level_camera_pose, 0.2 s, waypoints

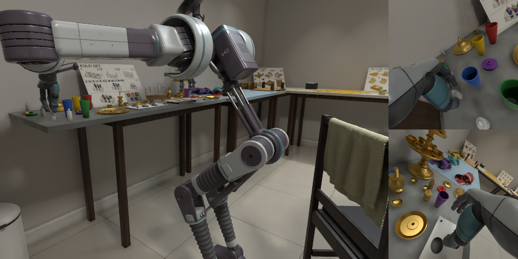R -57 134 1851, 1 100 1, 63 -2 78, 82, tips 21 7 153, 34 108 155, 9 110 155. L -659 171 1110, 0 100 0, 77 0 -64, 34, tips 22 -30 153, 34 -85 155, 9 -85 155. Base. Camera 1047, 0 24 97, 100 0 0
R486533713501600501563498578082t500500500i500500500m500500500 L335543528500600500577500436034t500500500i500500500m500500500 B500500500

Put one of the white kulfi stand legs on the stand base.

L335545527500600500577500436016t500489500i500511500m500511500
